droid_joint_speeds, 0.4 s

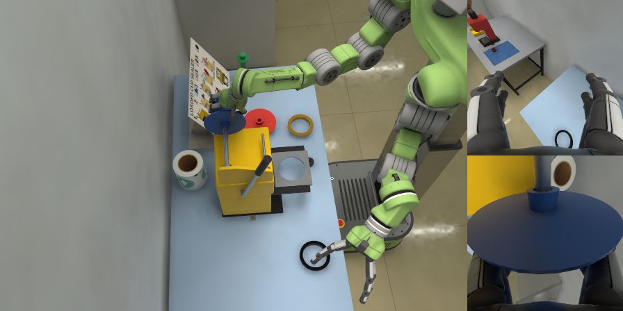R joints -25 26 57 33 24 -131 68, 649 -41 394, 33 -28 -90, 94 -1 34, 66, tips 19 -41 146, 18 41 146, -18 41 146, -18 -40 146. L joints 62 -24 85 84 51 -113 118, 364 608 532, 57 58 -59, 71 -70 0, 126, tips 18 74 147, 18 -74 147, -18 -74 147, -18 74 147. Torso joints 765. Base. Camera 572 857 1667, 4 -48 -87, -100 5 -7

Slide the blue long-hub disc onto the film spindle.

[-0.19, 0.29, -0.21, -0.21, -0.09, 0.09, 0.16, 0.60, 0.000, 0.000, 0.000, 0.000, 0.000, 0.000, 0.000, 0.000, 0.000, 0.000, 0.000, 0.000, 0.00, 0.00, 0.00, 0.00, 0.00, 0.00, 0.00, 0.00, 0.000, 0.000, 0.000, 0.000, 0.000, 0.000, 0.000, 0.000, 0.000, 0.000, 0.000, 0.000, 0.000, 0.000, 0.000, 0.000]
